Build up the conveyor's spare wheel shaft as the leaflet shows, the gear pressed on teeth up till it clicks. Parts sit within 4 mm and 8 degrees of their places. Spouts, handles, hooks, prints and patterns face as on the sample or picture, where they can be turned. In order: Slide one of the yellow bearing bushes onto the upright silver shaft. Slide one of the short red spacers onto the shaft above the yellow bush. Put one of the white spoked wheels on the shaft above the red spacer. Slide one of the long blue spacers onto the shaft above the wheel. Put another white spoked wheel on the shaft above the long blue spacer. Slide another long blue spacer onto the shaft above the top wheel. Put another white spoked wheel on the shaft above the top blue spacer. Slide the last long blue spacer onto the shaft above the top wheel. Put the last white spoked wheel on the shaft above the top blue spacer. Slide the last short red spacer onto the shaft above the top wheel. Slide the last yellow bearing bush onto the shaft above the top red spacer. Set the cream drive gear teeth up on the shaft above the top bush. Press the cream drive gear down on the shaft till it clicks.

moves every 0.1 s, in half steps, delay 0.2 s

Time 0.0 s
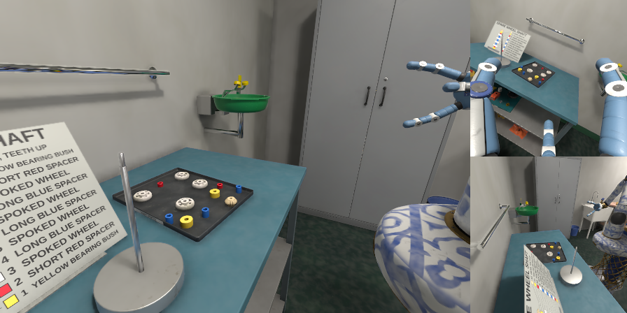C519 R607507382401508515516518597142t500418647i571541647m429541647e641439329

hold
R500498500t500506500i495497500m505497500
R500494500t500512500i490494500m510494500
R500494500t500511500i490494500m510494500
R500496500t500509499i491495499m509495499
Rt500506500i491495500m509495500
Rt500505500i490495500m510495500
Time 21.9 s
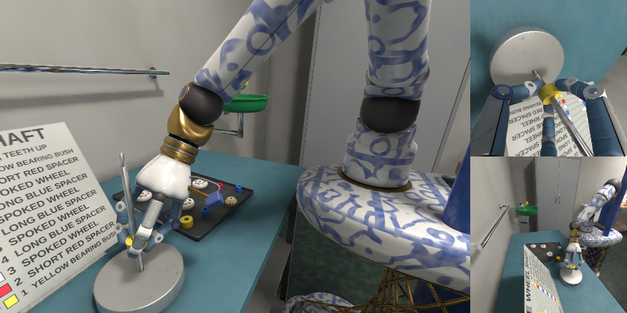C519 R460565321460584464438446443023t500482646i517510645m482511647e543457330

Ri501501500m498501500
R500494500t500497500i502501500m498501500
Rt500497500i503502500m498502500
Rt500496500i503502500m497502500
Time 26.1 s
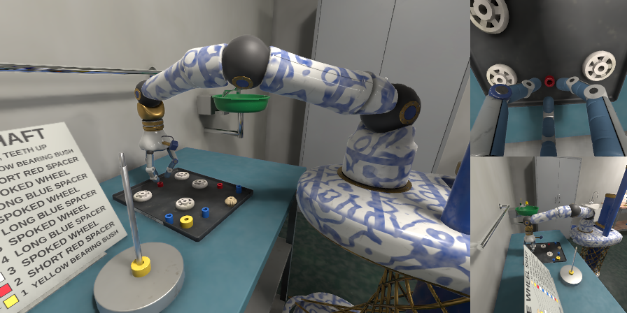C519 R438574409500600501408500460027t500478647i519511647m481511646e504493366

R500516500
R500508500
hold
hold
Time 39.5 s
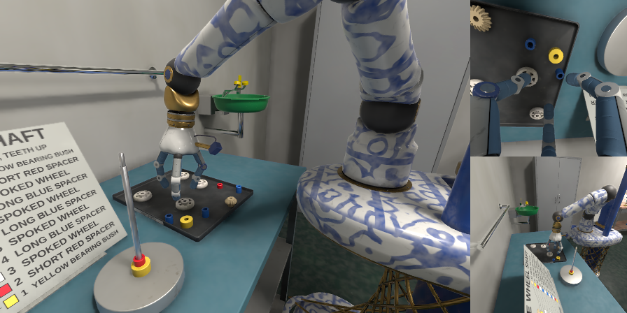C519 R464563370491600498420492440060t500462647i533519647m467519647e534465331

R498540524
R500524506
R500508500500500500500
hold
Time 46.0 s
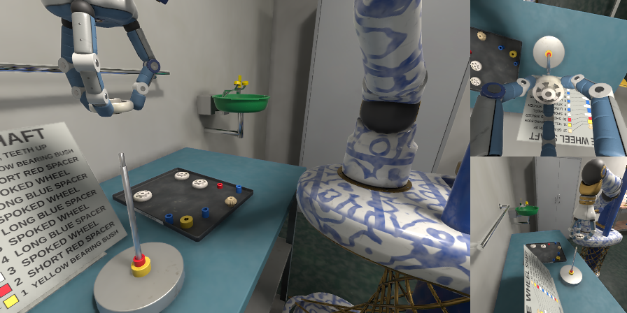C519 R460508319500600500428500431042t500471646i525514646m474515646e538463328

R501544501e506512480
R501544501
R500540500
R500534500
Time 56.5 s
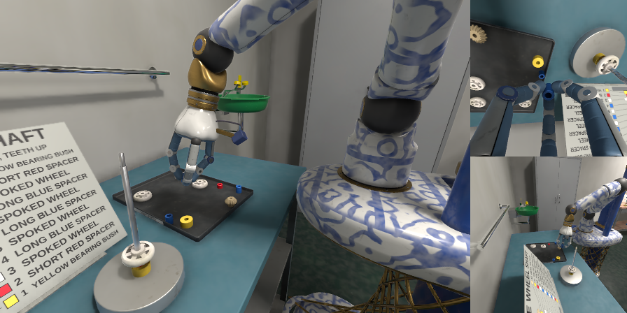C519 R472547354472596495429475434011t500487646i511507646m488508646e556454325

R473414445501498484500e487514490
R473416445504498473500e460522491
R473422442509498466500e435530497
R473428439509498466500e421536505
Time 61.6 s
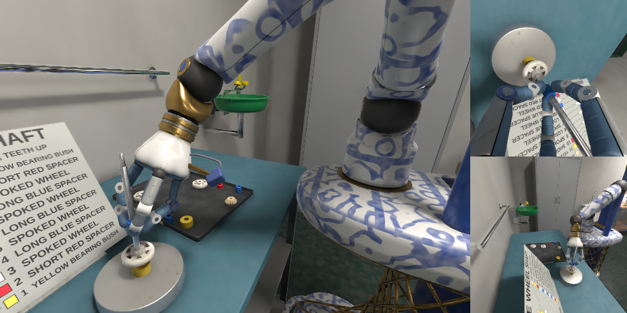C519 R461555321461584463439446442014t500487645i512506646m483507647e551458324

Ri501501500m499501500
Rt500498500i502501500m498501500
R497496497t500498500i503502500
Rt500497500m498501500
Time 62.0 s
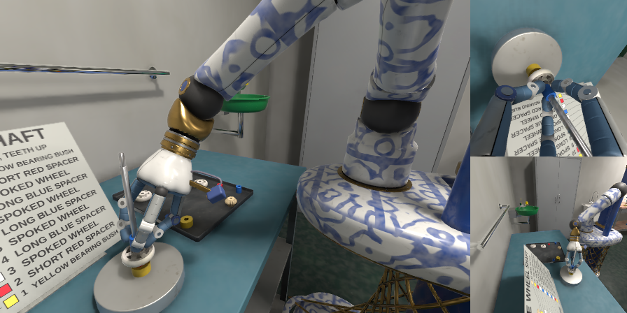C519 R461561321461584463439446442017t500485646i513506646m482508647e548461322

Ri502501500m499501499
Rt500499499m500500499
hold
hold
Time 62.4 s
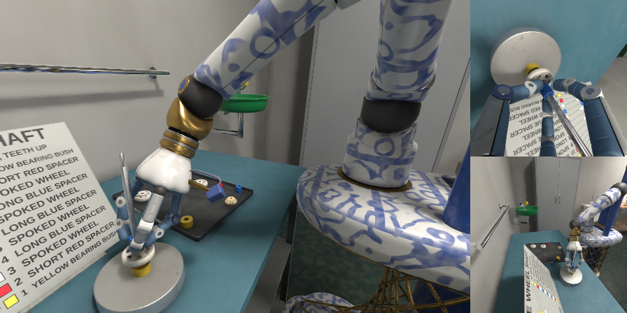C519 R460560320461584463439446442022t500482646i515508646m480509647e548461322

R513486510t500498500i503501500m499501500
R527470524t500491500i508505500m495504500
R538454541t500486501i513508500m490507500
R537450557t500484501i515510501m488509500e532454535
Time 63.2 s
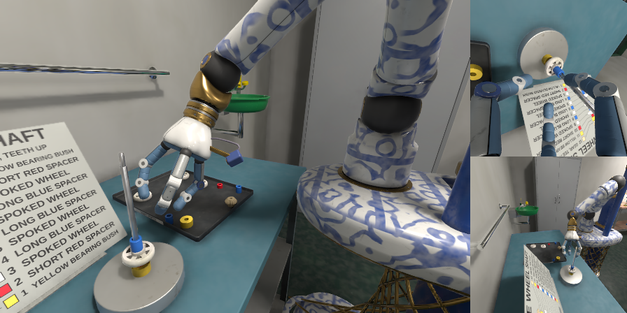C519 R466550335459584464440446442056t500464646i531518647m469518647e553452330

R444514583527508493500e446544488
R443516582530510487500e443554486
R446516579528510483500e436564490
R447516575526508477500e429568503
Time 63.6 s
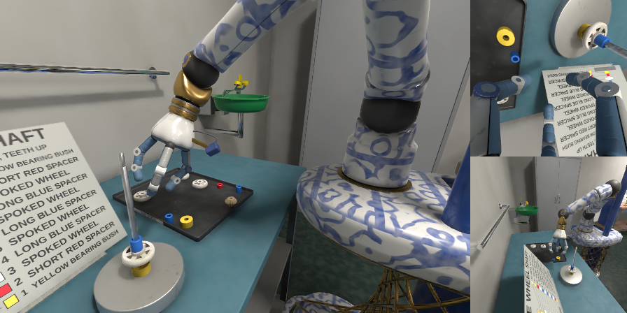C519 R455552355461590480435458437059t500463647i533519647m467519647e543458330

R445520575521506473500e418574522
R443524579516504470500e409578548
R443532582509504469500e408580575
R446538579504504470500e413582594
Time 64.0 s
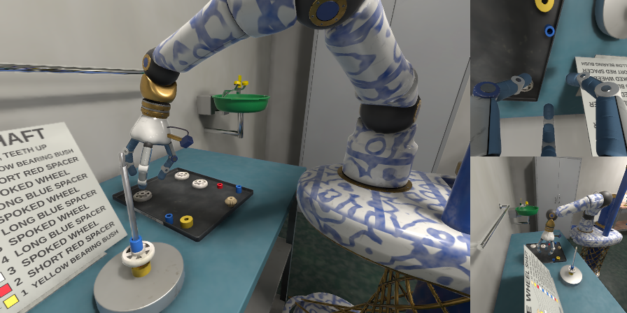C519 R444557372478598497426482435059t500463647i533519647m467519647e527472331

R457548565502502479500e432574590
R467554549499502487500e454564576
R481546527497500494500
R491534511
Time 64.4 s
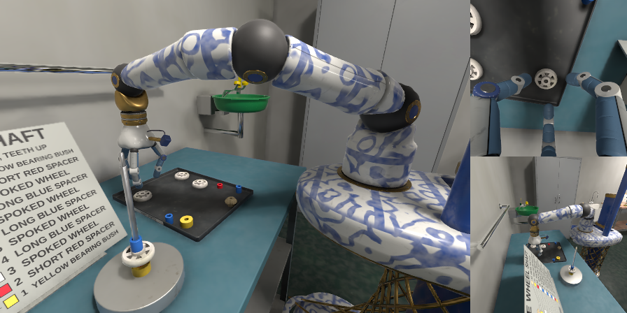C519 R434567387499600501423500436059t500463647i533519647m467519647e509490350

R497516500
hold
hold
hold
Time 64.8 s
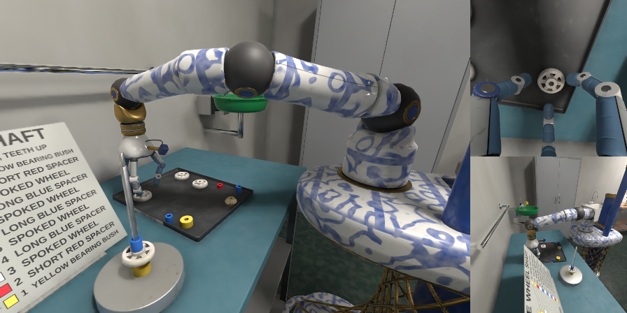C519 R433573390500600500423500436059t500463647i533519647m467519647e505497357

hold
R499502499500494500500
R499506499500488500500
R497508497500484500500
R499510496500480500500
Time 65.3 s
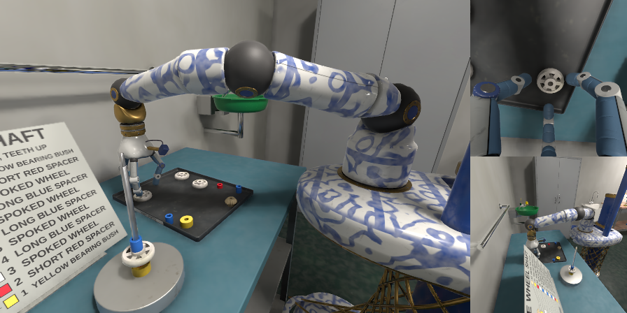C519 R432573389500600500425500434059t500463647i533519647m467519647e505497357

R500520497500486500500
R501530499
R500526500
R500516500
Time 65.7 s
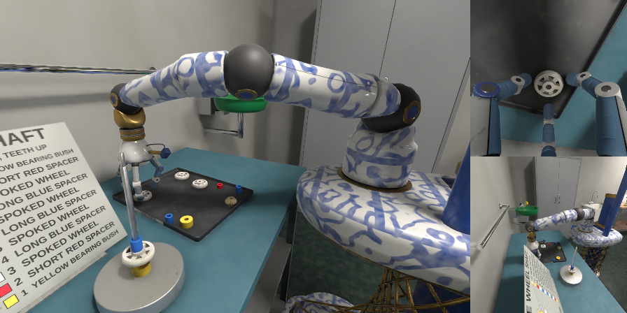C519 R432576389500600500432500426059t500463647i533519647m467519647e505498357

R500506500
hold
Rt500503500i497498500m503498500
Rt500505500i495497500m504497500
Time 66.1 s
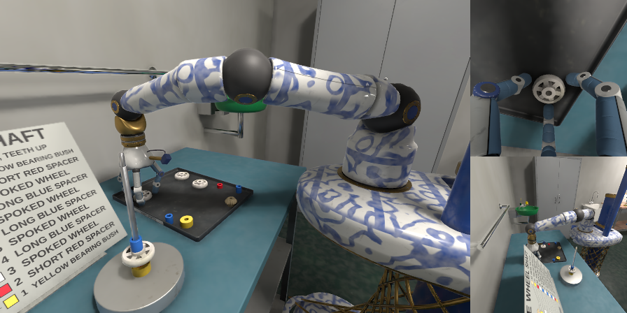C519 R432580389500600500432500426059t500463647i533519647m467519647e504500357

Rm504497500
Rt500505500i495497500m505498500
Rt500505500i495497500m505498500
Rt500505500i495497500m505498500
Rt500502500i496498499m503498499
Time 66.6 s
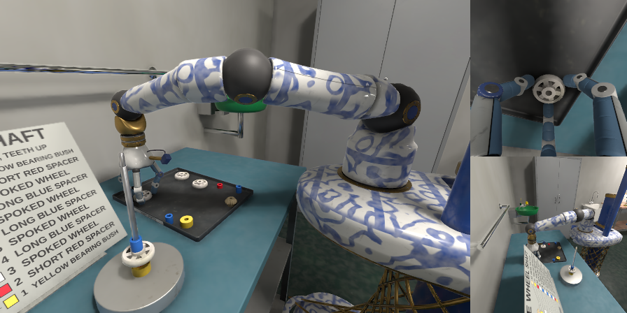C519 R432580389500600500432500426049t500468646i528516647m472516647e504500357

Rt500508497i488493495m511493495
Rt500514494i481489491m519489491
Rt500517493i479488489m521488490
Ri479488490m520489491
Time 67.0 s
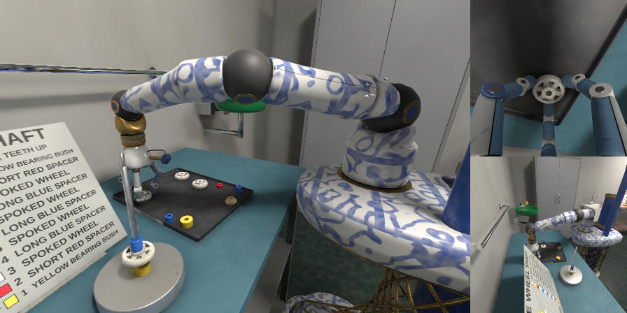C519 R432580389500600500432500426045t500470647i526515647m473516647e504500357

R500492500
R500482500
R500468500e504490496
R500462500
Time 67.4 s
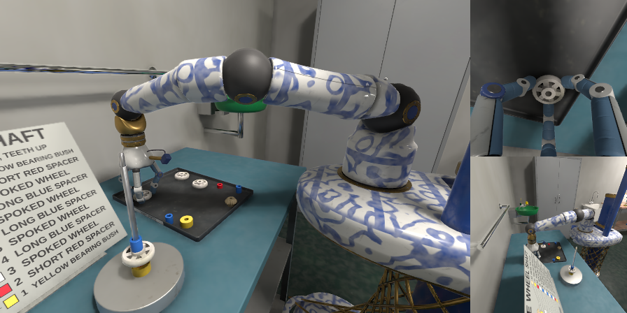C519 R432579389500600500432500426042t500471646i525514646m474515646e504499357

R500474500
hold
hold
hold
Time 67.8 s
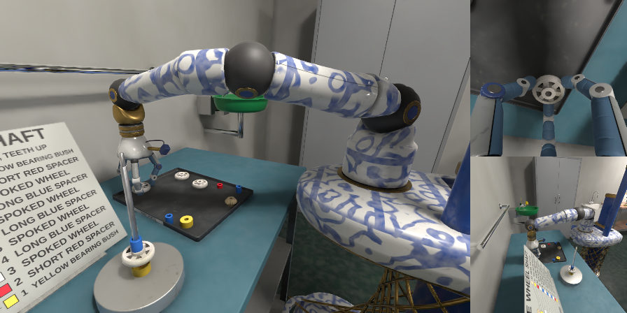C519 R432573389500600500432500426042t500471646i525514646m474515646e505497356

R506478489500500503500
R511456475500500506500
R519434456501500516500
R526424444501500524500e560422415
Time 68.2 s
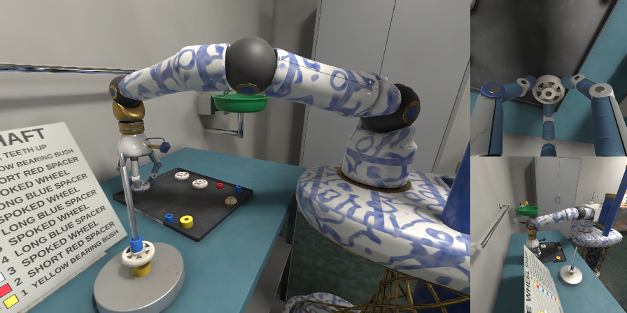C519 R433570387499600500432499426042t500471646i525514646m474515646e506495355

R531422435500502531500e577416413
R529426435497502534500e587418425
R529426435496502535500e592422440
R531426432494502531500e595428451
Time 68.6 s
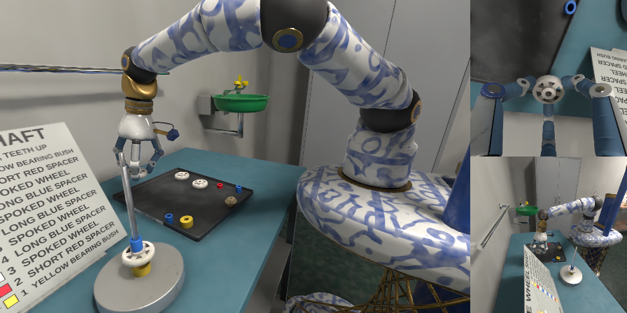C519 R437554375479598500433485427042t500471646i525514646m474515646e518479339

R533424431494502523500e588442464
R530424431493502513500e574456475
R529424429493500496500e552474482
R527424428496500482500e526490489
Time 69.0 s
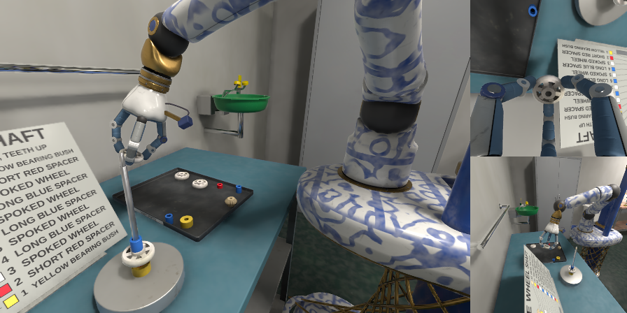C519 R444537360458591496437468429042t500471646i525514646m474515646e538463328

R523426427499502470500e501504496
R522428428502502465500e480512503
R524432428504502462500
R527438425507502462500
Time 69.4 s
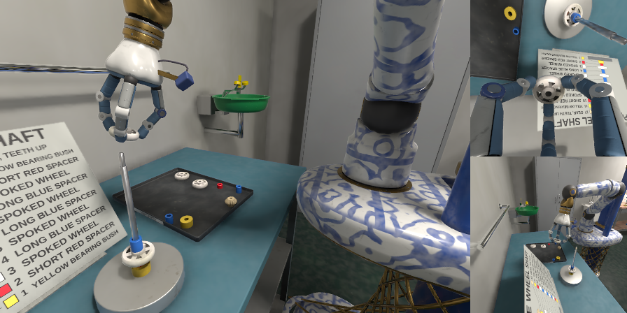C519 R449522346468595494433473430042t500471646i525514646m474515646e546460325

R529450421507502468500
R527466425506502475500
R521484442503502486500
R514498463501500493500
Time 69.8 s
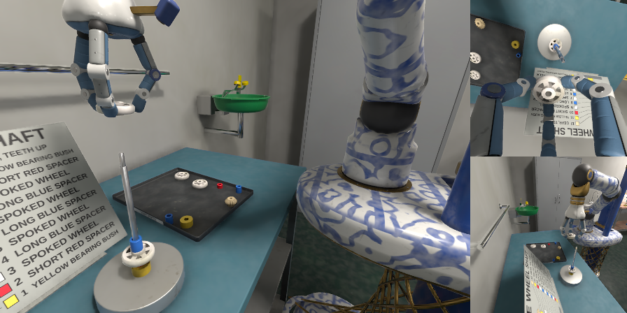C519 R457508327495600499428496431042t500471646i525514646m474515646e539463327

R507502482
R501502493
hold
hold
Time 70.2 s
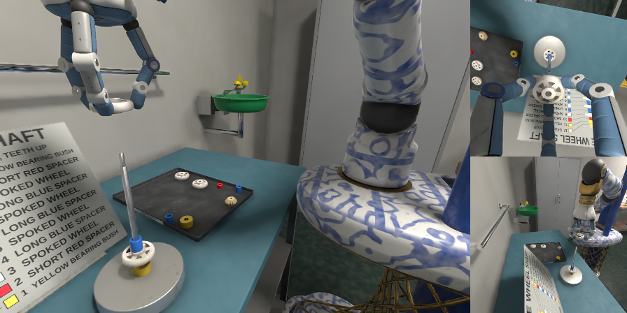C519 R459507320500600501428501431042t500471646i525514646m474515646e537465327

hold
R501516501
R503532500e509510483
R503540500e509512480
R501544501e509510483
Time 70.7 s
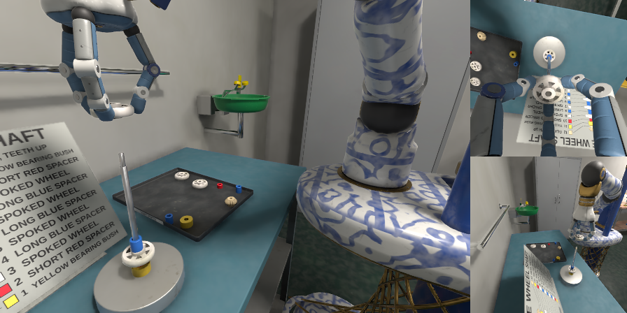C519 R460510320500600500428500431042t500471646i525514646m474515646e538466326

R501544501e507510484
R500540500i481488491e506510486
R500534500e504508487
R501528501e501508490
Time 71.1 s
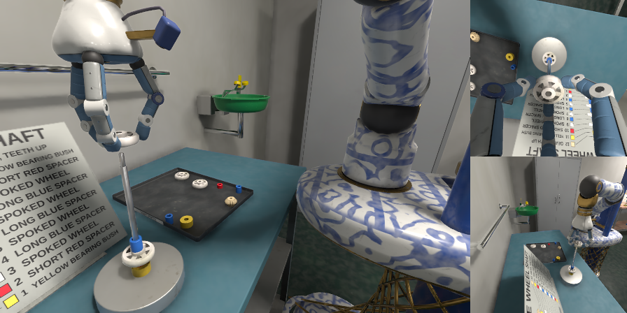C519 R460519320500600500428500431042t500471646i525514646m474515646e540468322

R500522500
R500516500
hold
hold
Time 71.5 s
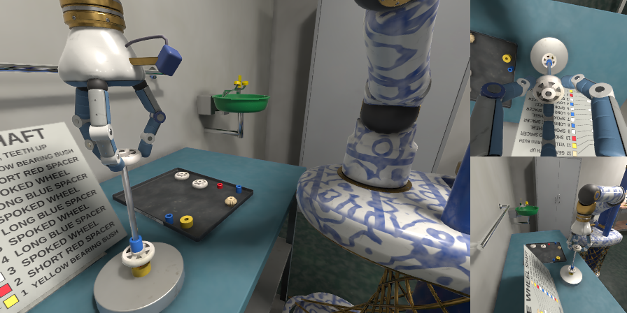C519 R460525320500600500428501431042t500471646i525514646m474515646e540470320

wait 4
R499500501
R499504501
R500506500
R500504500
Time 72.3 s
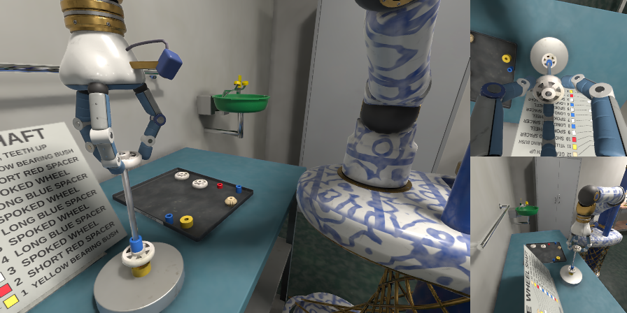C519 R460526320500600500428500431042t500471646i525514646m474515646e540470320

R500502500
hold
hold
R500512500499500501500t500514495i483490493m517490493
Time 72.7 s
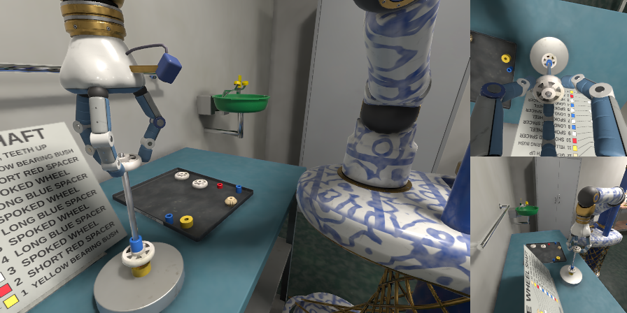C519 R460527320500600500428500431042t500471646i525514646m474515646e540470320

R501524501496500504500t500511496i487492495m513492495
R501528501489500511500t500508497i489494496m510494496
R503526503483500517500t500507498i491495497m508495498
R504526501479500521500t500506498i493496498m506496498e540476492
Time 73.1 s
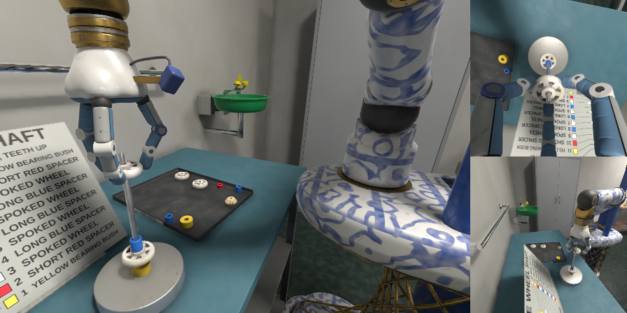C519 R460530320498600498428497431043t500471646i526514646m474515646e541470319

R504530501479498524500i494496498m506497498
R504532501477498525500t500505498i495497498m506497498
R504532501474500525500t500504499i496498499m504498499
R504530501476500524500t500501500i499500500m502499500
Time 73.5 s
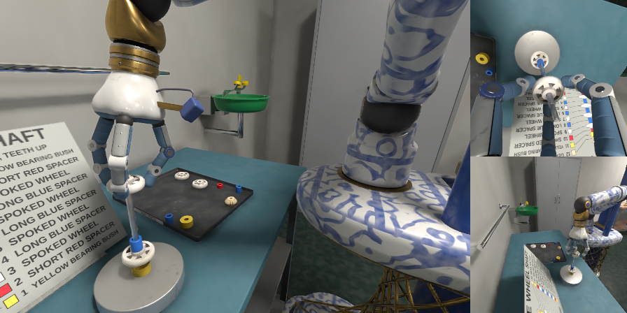C519 R460536320482597482431474433044t500470646i526514647m473515646e549465318

R504532501479500524500t500497501i501501500m499500500e515476516
R504540501480500520500e504488510
R504548501486500514500
R501552501
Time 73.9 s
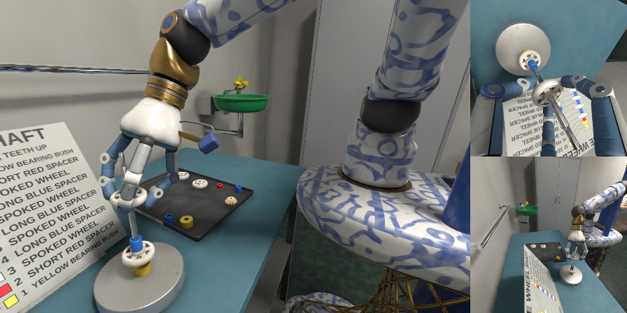C519 R460543320465587466437451439045t500471646i526514646m472516647e554458321

R500552500t500497500i503502500m499501500
R500542500t500495500i505503500m497502500
R501526499
hold
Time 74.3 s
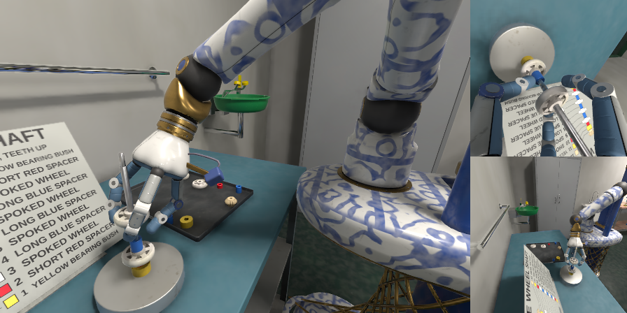C519 R460553320461584463439446442047t500469646i527515646m471516647e551460321

hold
hold
R499498501499500501500
hold
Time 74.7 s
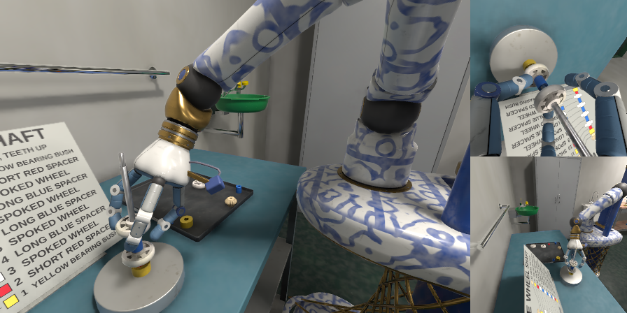C519 R460557320461584463439446442055t500465646i531517646m468517647e550462320

R500500500
R508492506t500499500m500501500
R520480517e518484504
R531464534
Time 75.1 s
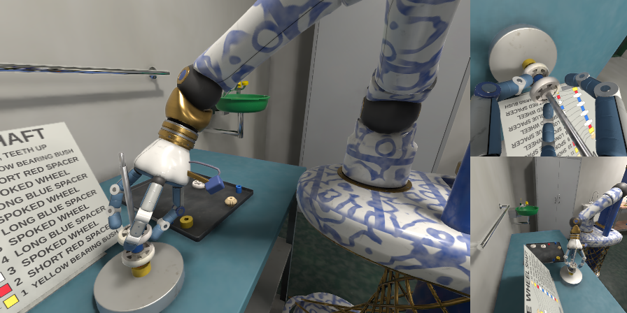C519 R460556320461584462439446442055t500465646i531518646m469517647e550461321

R538454547501500499500
R525466565506498500500t500505500i495498500m505497500
R494498579511494500500t500510500i490495500m510494500e474502514
R466524585514490497500t500511500i490495500m510494500e436530507
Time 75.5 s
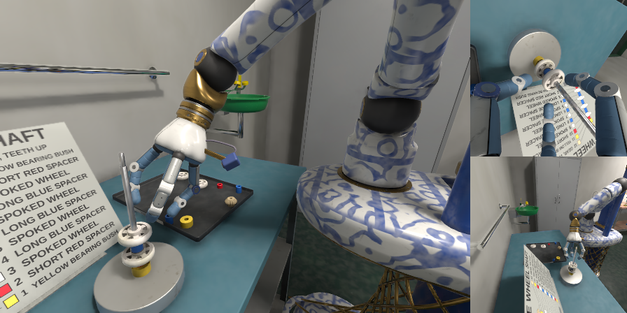C519 R467548329461584463440446442056t500464646i531517646m469518647e555455324

R454538585514484494500t500502500i497498499m504498499e415542514
R459546578509484492500t500503499i496497498m505497498e408546526
R466552571499486490500t500500501i501500500m501500500e408548538
R474550551496488493500t500503499i496498499m504498499
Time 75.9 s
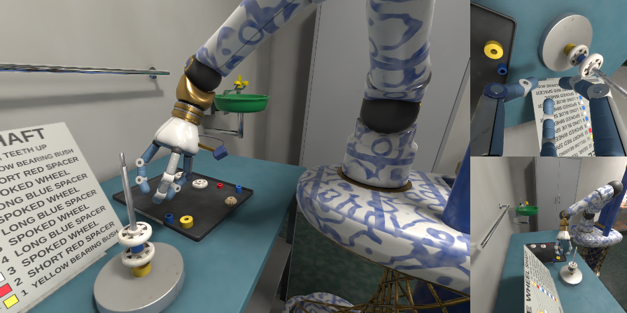C519 R460554347466588468444453431037t500473646i523513646m478513646e544459328

R487542527496494496500t500502500
R497528508499498499500t500501500i500500501m500500501
R500510503i501500500m500500501
Rt500502500i499499500m502499500
